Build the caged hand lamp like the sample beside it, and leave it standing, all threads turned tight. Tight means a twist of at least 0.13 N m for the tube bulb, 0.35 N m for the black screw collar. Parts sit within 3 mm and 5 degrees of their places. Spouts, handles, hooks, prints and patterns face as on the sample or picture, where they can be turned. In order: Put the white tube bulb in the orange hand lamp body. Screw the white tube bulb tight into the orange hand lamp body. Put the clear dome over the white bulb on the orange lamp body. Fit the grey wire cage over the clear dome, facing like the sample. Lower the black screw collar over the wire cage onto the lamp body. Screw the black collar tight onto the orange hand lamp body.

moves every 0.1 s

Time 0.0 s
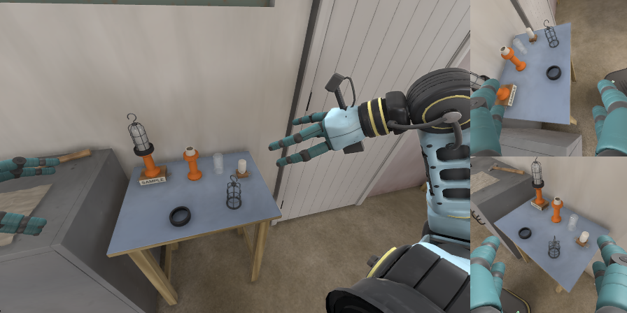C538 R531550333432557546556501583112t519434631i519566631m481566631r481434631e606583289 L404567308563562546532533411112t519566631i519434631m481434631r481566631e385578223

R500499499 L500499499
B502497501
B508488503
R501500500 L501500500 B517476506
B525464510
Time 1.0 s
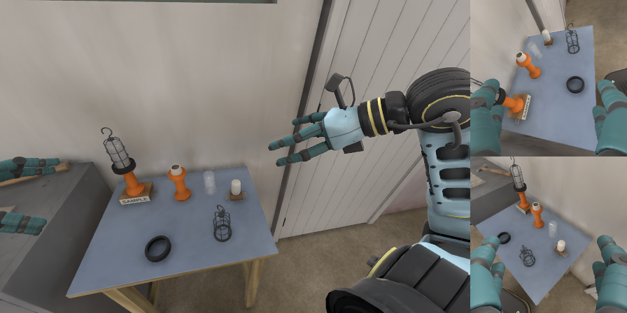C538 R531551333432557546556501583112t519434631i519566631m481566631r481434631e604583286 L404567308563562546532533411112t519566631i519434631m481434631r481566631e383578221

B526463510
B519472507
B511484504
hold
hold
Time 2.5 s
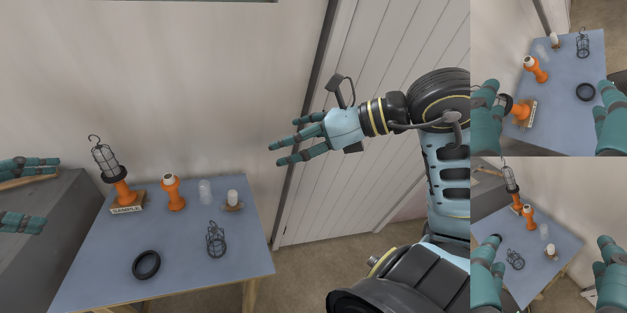C538 R531550333432557546556501583112t519434631i519566631m481566631r481434631e606583289 L405566308564561546534532411112t519566631i519434631m481434631r481566631e385578223

L512488504496493489500e499497500
L516482506494491484500e498495499
L521477507492489478500e498496499
L525472508489487472500e498496499
L528467509485485466500e498495499
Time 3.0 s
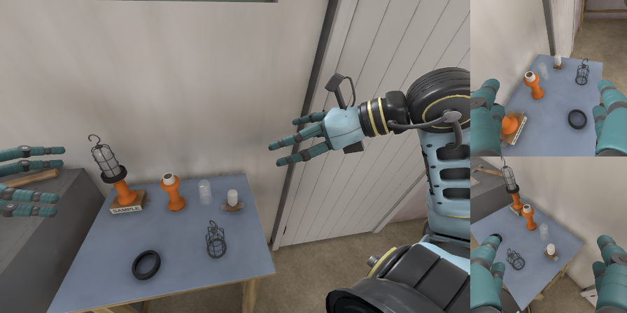C538 R531550333432557546556501583112t519434631i519566631m481566631r481434631e606583289 L412558312572548550552511415112t519566631i519434631m481434631r481566631e384576223

L530462508481485461500e497493498
L531458508476485455500e497493498
L530453507471486449500e497494497
L528450507465488443500e497494496
L525448506460491438500e497493496
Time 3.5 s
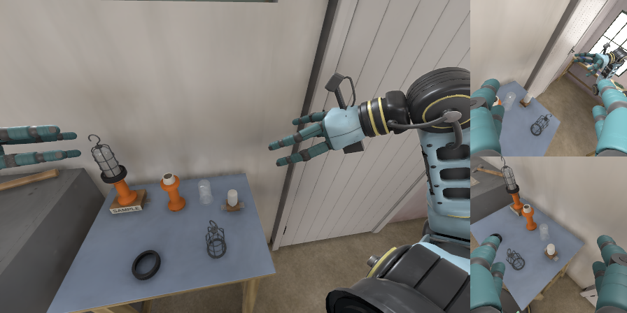C538 R531550333432557546556501583112t519434631i519566631m481566631r481434631e606583289 L425539315583516554552444436112t519566631i519434631m481434631r481566631e383573222

L520446507454494434500e497493496
L514447508449497430500e497493496
L507450510445501426500e497492497
L499454513441506422500e497493495
L493460516439510418500e497491496
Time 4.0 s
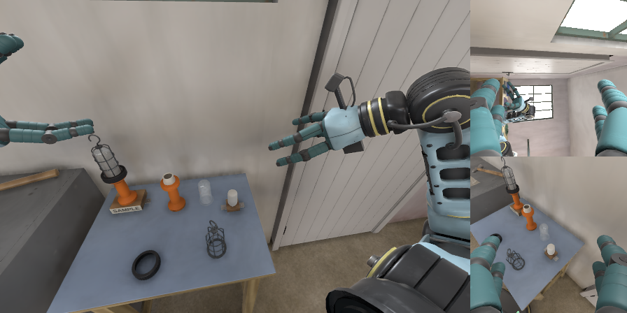C538 R531550333432557546556501583112t519434631i519566631m481566631r481434631e606583289 L429518320576474559467406501112t519566631i519434631m481434631r481566631e382570221

L486466520437514415500
L482474524437518412500
L480484528438521410500
L480495532439522408500
L482507534440522407500
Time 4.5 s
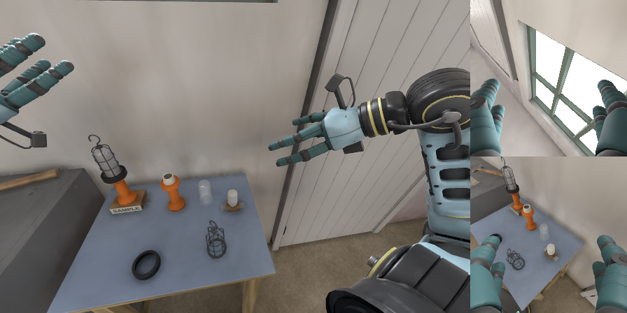C538 R531550333432557546556501583112t519434631i519566631m481566631r481434631e606583289 L421510331546455577423523560112t519566631i519434631m481434631r481566631e381566220

L487519533441520408500
L493530531443518409500e500485507
L500540527445514412500e501485509
L506548521447510417500e501485508
L510553514449505423500e501485507
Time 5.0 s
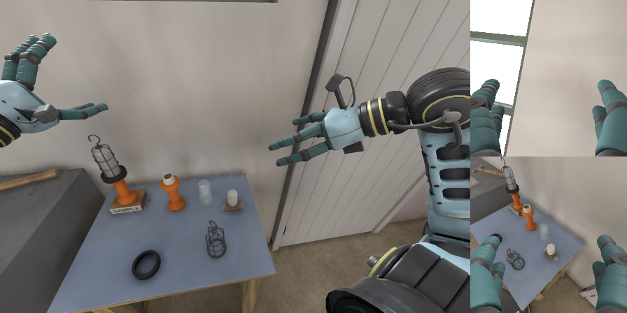C538 R531550333432557546556501583112t519434631i519566631m481566631r481434631e606583289 L419524344523483596524596511112t519566631i519434631m481434631r481566631e381560223

L514556507451501430500e501483507
L517556500453497437500e501484507
L518553494456494444500e501486506
Re501499499 L518548489460492452500e502487505
L517542486465491460500e502489505
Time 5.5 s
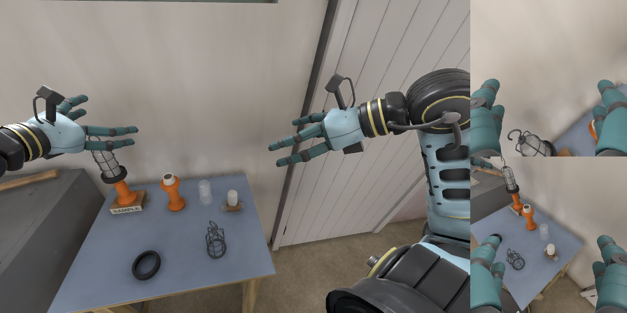C538 R531551333432557546556501583112t519434631i519566631m481566631r481434631e605583289 L425547343521526594587538470112t519566631i519434631m481434631r481566631e381555225

L515536485470491468500e502489504
L512528486475492476500e501493503
L509520488481494482500e501493502
L506513491487496489500
L503507494493498494500
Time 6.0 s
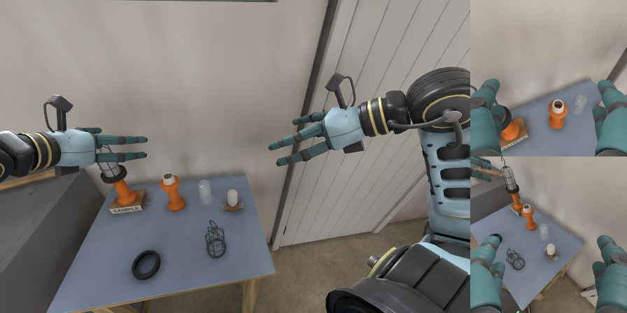C538 R531550333432557546556501583112t519434631i519566631m481566631r481434631e606583289 L430557339524546586596502473112t519566631i519434631m481434631r481566631e382551226

hold
hold
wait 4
L499499498
L499499497
hold
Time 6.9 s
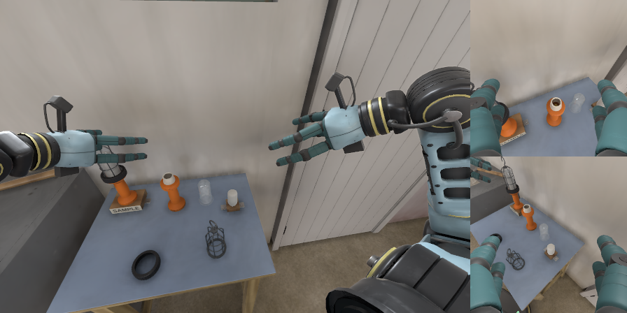C538 R531550333432557546556501583112t519434631i519566631m481566631r481434631e606583289 L430557338524547585596500473112t519566631i519434631m481434631r481566631e381551226

L500499498
hold
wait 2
R497499497499499502500
R491497495497497506500
R483495491493495511500e501502497
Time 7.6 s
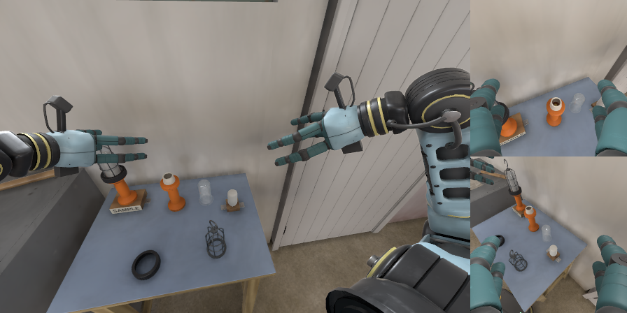C538 R529550333429555544555505583112t519434631i519566631m481566631r481434631e606583289 L430557338524547585596500473112t519566631i519434631m481434631r481566631e381551226

R476492486489493518500e501502494
R470487481484491525500e500504493
R466480477478489532500e501506491
R465470474470488539500e501506490
R468459474461487545500e501506490
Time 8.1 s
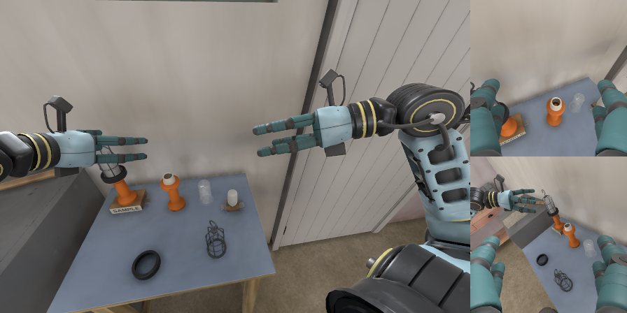C538 R516543324407532520534546582112t519434631i519566631m481566631r481434631e606584287 L430557338524547585596500473112t519566631i519434631m481434631r481566631e381551226

R475446475450486551500e500506490
R485436480438483553500e500506492
R497430488426480553500e498504496
R508429500417474550500e498503501
R516435516410469546500e497502504
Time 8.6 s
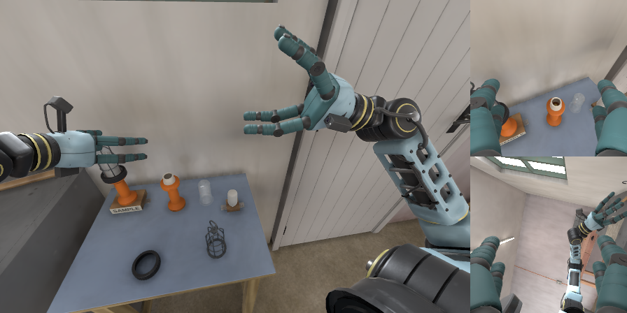C538 R512515318406467496467594507112t519434631i519566631m481566631r481434631e606586284 L430557338524547585596500473112t519566631i519434631m481434631r481566631e381551226

R520446536404465543500e497501507
R520464556399462540500e496501508
R515487572395461538500e496501508
R506515582391460535500
R493543581389459532500
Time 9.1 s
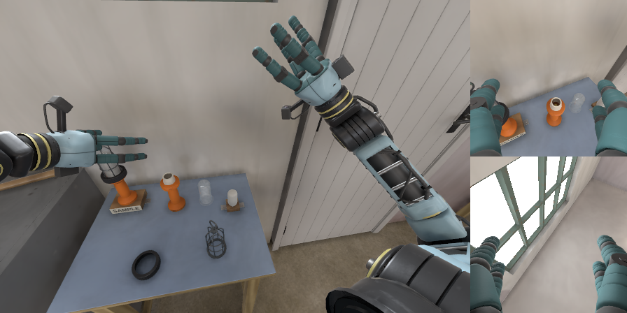C538 R519504340428435525461508408112t519434631i519566631m481566631r481434631e605585287 L430557338524547585596500473112t519566631i519434631m481434631r481566631e381551226

R481570572388460529500e496502507
R472597558385463528500e494506505
R472632543381468527500e488522495
R480654524386477525500e479543480
R487663503395485522500e470556467
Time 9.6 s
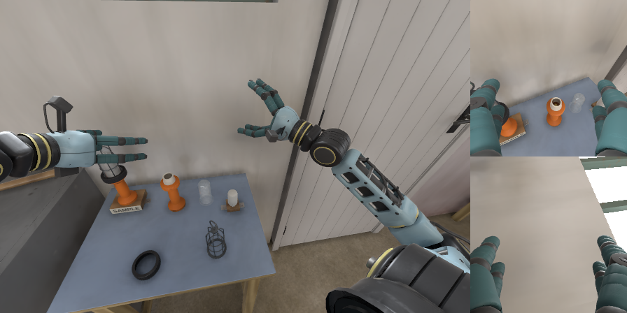C538 R510553366423492563521403513112t519434631i519566631m481566631r481434631e602591286 L430557338524547585596500473112t519566631i519434631m481434631r481566631e382551226

R488650484406493518500e468552465
R488624475420500513500e474537473
R490595474433506507500e483521484
R494572477445510503500e490511492
R499555481455513501500e494505496
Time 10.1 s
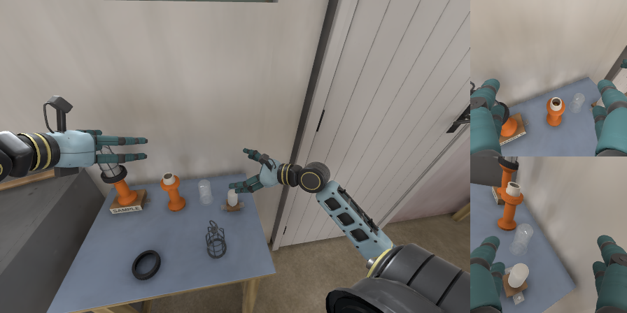C538 R506596358421535550535459584112t519434631i519566631m481566631r481434631e593607275 L430557338524547585596500473112t519566631i519434631m481434631r481566631e382551226

R501544484463513500500e496503498
R502535486470512500500e497502499
R503527489476511499500
R502519491483508499500
R502512494489506499500
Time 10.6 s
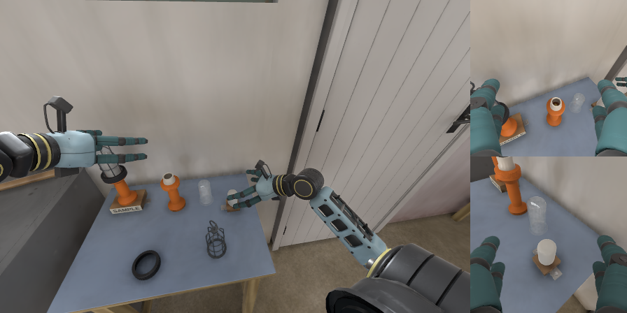C538 R507612353429556543550497587112t519434631i519566631m481566631r481434631e591608273 L430557338524547585596500473112t519566631i519434631m481434631r481566631e382551226

hold
hold
hold
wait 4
R500498498
hold
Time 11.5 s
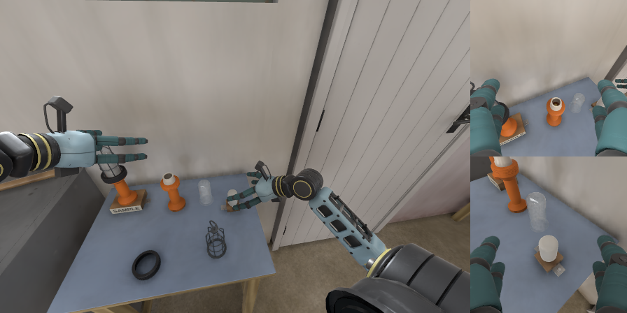C538 R507613352430557542551500586112t519434631i519566631m481566631r481434631e591608273 L430557338524547585596500473112t519566631i519434631m481434631r481566631e382551226

hold
hold
R498502501t500506500i500494500m500494500r500506500 L498504500501501499500t500494500i500506500m500506500r500494500
R494505503t500512500i500488500m500488500r500512500 L495511502502503498500t500488500i500512500m500512500r500488500
R488511506t500512500r500512500 L492524505504506496500t500488500i500512500m500512500r500488500
R482517510t500511500i500489500m500489500r500511500 L490536509506510495500t500489500i500511500m500511500r500489500
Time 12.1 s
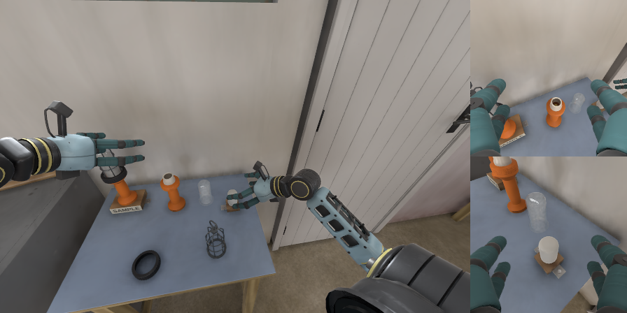C538 R506614353430557542551500586096t519444631i519557632m481557632r481443632e590609274 L429560339527545585595499470097t519556631i519443631m481443631r481557631e381553225

R477520512t500511500i500489500m500489500r500511500 L491550510508512494500t500489500i500511500m500511500r500489500
R476521513t500511500i500489500m500489500r500511500 L494558511510513493500t500499500i500502500m500502500r500498500
R481517510t500506500i500494500m500494500r500506500 L499564509510512493500t500494501i500509501m500509501r500491501
R487512507t500503500i500494500m500494500r500506500 L504566508510510494500t500497500i500504500m500504500r500496500
R493507503t500503500 L509566506511508495500t500497500m500503500
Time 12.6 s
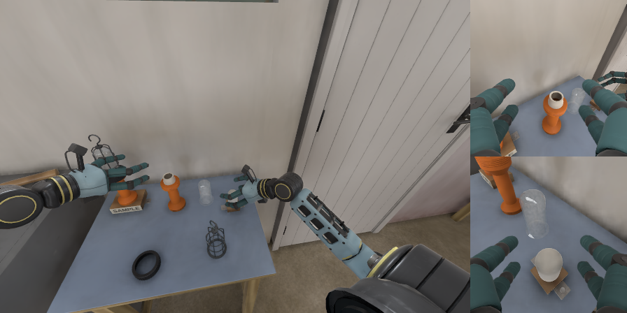C538 R498621358430558542551500586073t519456631i519545631m481546631r481455631e584611279 L427580343544534583589495455080t519548632i519452632m481452632r481548632e382569223

Rt500500499i500501500m500501500r500499500 L512567505511507496500t500501499i500498499m500498499r500502499
R499501500t500506500i500492500m500492500r500508500 L513567504511505497500t500496500i500507500m500508500r500493500
Rt500501500i500498500m500498500r500502500 L512566504511503497500t500498500i500501500m500502500r500499500
Rt500505500i500492500m500492500r500508500 L512562503512500497500t500495500i500508500m500507500r500492500
Rt500499500i500501500m500501500r500499500 L511557502511498497500t500501500i500499500m500498500r500501500
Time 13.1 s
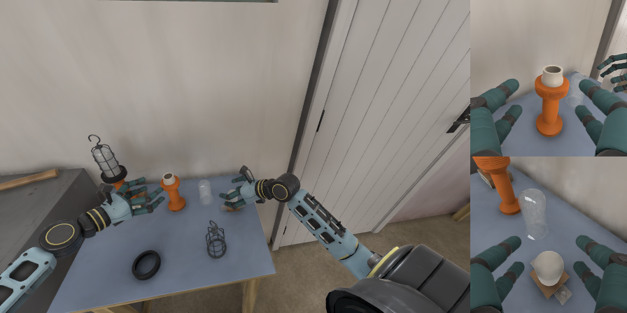C538 R497623358430557542551500586063t519460631i519540632m481540632r481460632e583612279 L432609346553517583585497447070t519543631i519457632m481458632r481543632e395595224

L509544500509498498500
L506531499507498499500
L504517499
Rt500499500 Lm500499499
hold
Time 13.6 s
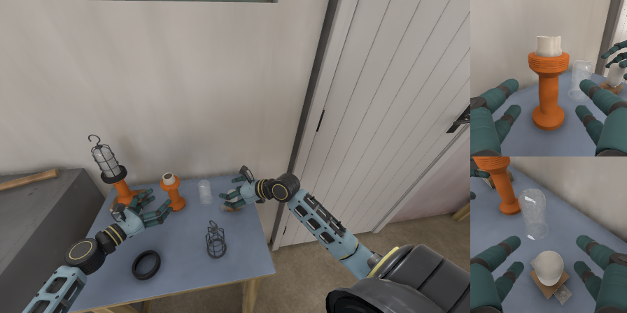C538 R497623358430557542551500586065t519459631i519541632m481541632r481459632e583612279 L435621346551508586586500449072t519545632i519456632m481456632r481544632e407607223

hold
hold
Rt500506500i500495500m500495500r500505500 L503501504t500496499i500504499m500505500r500496499
Rt500512500i500489500m500489500r500511500 L507503510
Rt500512500 L514506521500500499500t500496500m500506501e513499524
Rt500512500i500488500m500489500r500512500 L518509529t500495500i500505500m500505500r500495500
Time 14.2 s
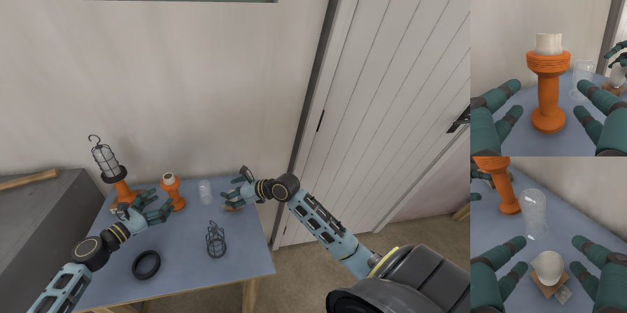C538 R497623359430557542551500586049t519468631i519534632m481534632r481467632e583612279 L436622349551508586586500449065t519541631i519460631m481460631r481540631e409608226

Rt500512499i500487499m500487499r500513499 L518508529t500494500i500505500m500505500r500495500
R500498499t500502499i500497499m500497499r500503499 L514507523t500495500i500505500m500505500r500495500
R500493499t500506499i500490498m500490498r500510498 L509504513t500495500i500505500m500505500r500495500
R500486498500499500500t500500501i500498499m500498499r500502499 Lt500495500i500505500m500505500r500495500
R498472499t500506499i500490498m500490498r500510498 Lt500495500i500505500m500505500r500495500
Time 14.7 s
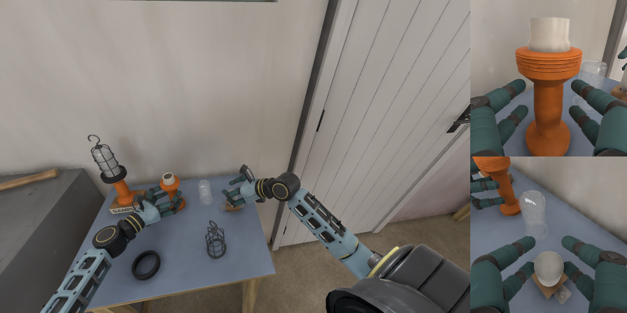C538 R496621358430557542551500586028t519478631i519522630m481525631r481476631e583612280 L442625358551507586586500449051t519533631i519466631m481466631r481534631e415607235

R495460499500498500500t500509497i500486496m500484495r500516495 Lt500495500i500505500m500505500r500495500
R485449500500497500500t500512496i500482494m500479493r500521493 Lt500495500i500505500m500505500r500495500
R474445500500497500500i500487495 Lt500495500i500505500m500505500r500495500
R463445499500496500500t500504498i500493497 Lt500495500i500505500m500505500r500495500
R455447499500496500500t500501500i500499500m500481494r500519494 Lt500495500i500505500m500505500r500495500
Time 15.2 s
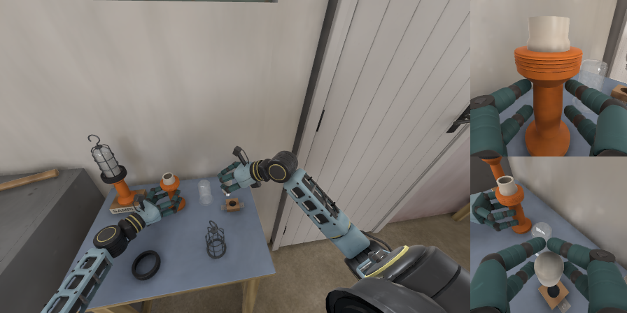C538 R489603359428558539548500588000t519490627i519505625m481524631r481477631e578609292 L442625358551507586586500449038t519526631i519473631m481473631r481527631e415607236

R451450499500495500500t500491504i500514506m500495500r500504500 Lt500495500i500505500m500505500r500495500
R448453500500495500500 Lt500495500i500505500m500505500r500495500
R446456500501495500500m500493500r500505500 Lt500501500i500505500m500505500r500495500
R443459500501495500500m500492500r500507500 Lt500501500i500499500m500500499r500495500
R440465500501495500500m500491499r500508499 Lt500495498i500507498m500508497r500494498
